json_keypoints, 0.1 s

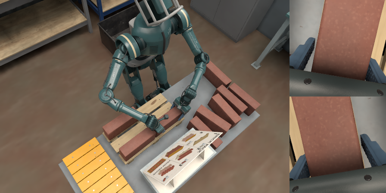R 479 -271 137, -1 41 -91, 100 0 -1, 78. L 478 -124 136, 0 -41 -91, -100 -1 1, 78. Base. Camera 851 -753 1536, -38 34 -86, 62 79 4
{"right": {"points": [479.6, -320.4, 246.1, 429.8, -270.9, 137.2, 527.7, -270.5, 136.6]}, "left": {"points": [478.2, -74.9, 245.0, 428.8, -124.7, 136.0, 526.7, -124.0, 135.2]}, "base": [0.0, 0.0, 0.000]}

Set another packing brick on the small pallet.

{"right": {"points": [478.6, -320.2, 256.3, 428.4, -271.1, 147.3, 526.4, -270.6, 146.5]}, "left": {"points": [477.6, -73.8, 254.8, 428.0, -124.1, 146.1, 525.9, -123.3, 145.1]}, "base": [-0.2, 0.2, 0.000]}
